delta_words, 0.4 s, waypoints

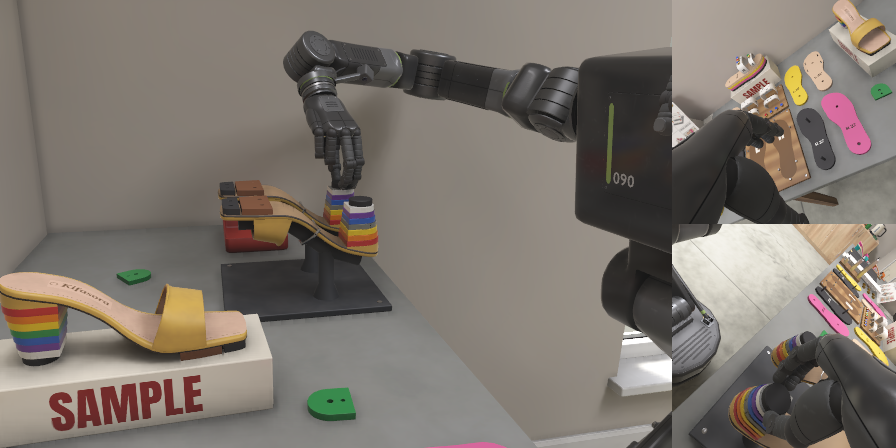R 12 178 926, 1 100 -2, 41 -3 -91, 30, tips 16 24 125, 24 69 125, 6 69 125, -10 41 57, -22 41 51. L 271 28 382, 0 100 0, 94 0 33, 96, tips 15 12 123, 21 -106 124, 4 -106 125, -13 -107 122, -28 -104 102. Base. Camera 343, 0 27 96, 100 -1 0

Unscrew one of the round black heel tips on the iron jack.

R right 1 away 1 tipaway 1 cw 35 open 10t499494500i500507500m500507500r500499502l500499502 L right 1 tipaway 0 B499500500
